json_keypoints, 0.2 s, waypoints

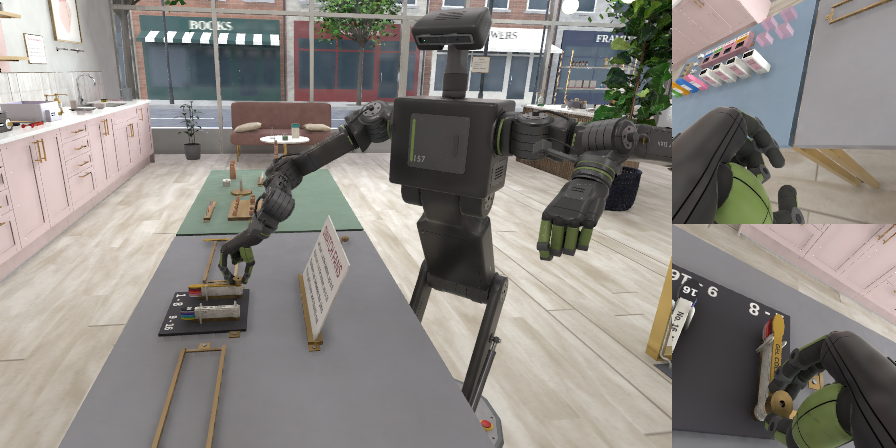R 518 -316 61, 1 1 -100, 43 -90 0, 17, tips 15 31 124, 24 62 125, 6 64 125, -10 42 56, -22 42 51. L 429 371 266, 1 0 -100, -98 19 -1, 8, tips 17 -30 107, 18 -64 108, 7 -43 74, -10 -40 66, -22 -39 60. Base. Camera 1218 489 561, -77 -56 -32, -59 81 2
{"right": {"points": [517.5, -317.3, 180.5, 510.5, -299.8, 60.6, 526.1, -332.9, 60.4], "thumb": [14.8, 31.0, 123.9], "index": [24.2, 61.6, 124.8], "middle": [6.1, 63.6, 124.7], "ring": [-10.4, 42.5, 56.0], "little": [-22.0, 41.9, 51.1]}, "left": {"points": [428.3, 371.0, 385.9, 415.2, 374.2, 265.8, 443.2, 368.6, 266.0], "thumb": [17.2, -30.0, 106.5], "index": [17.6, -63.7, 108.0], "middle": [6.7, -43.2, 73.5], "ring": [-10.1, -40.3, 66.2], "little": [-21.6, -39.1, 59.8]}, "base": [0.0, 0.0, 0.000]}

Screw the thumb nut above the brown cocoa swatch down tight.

{"right": {"points": [516.7, -317.3, 180.5, 511.3, -300.7, 60.5, 522.4, -333.6, 60.5], "thumb": [14.8, 30.0, 123.9], "index": [24.2, 62.6, 124.8], "middle": [7.1, 64.6, 124.7], "ring": [-10.7, 42.3, 55.9], "little": [-21.6, 41.8, 51.1]}, "left": {"points": [428.2, 371.1, 385.9, 415.3, 374.3, 265.8, 443.1, 368.8, 266.0], "thumb": [17.2, -30.1, 106.7], "index": [17.5, -63.6, 107.9], "middle": [6.6, -43.6, 73.2], "ring": [-10.1, -40.4, 66.2], "little": [-21.0, -39.6, 59.3]}, "base": [-0.1, 0.0, 0.000]}
